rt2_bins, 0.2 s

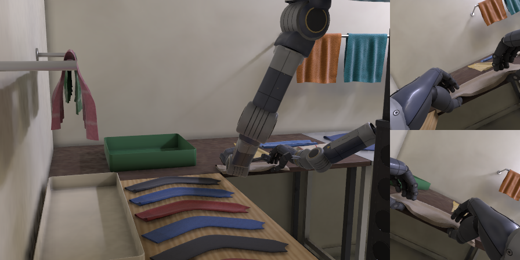R 470 18 17, 68 17 -71, 73 -14 67, 22, tips 15 27 124, 21 64 125, 4 63 125, -12 61 122, -27 67 109. L 497 159 18, 57 -41 -71, -73 14 -67, 20, tips 15 -29 124, 21 -63 125, 4 -63 125, -12 -64 122, -28 -65 109. Base. Camera -868 991 468, 89 -42 -19, -43 -90 0

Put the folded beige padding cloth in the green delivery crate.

0 127 128 127 128 128 128 218 128 129 128 128 126 128 128 126 128 128 125 127 128 126 128 127 128 127 128 128 128 225 128 126 128 128 130 128 128 130 128 128 130 128 128 130 128 128 128 128
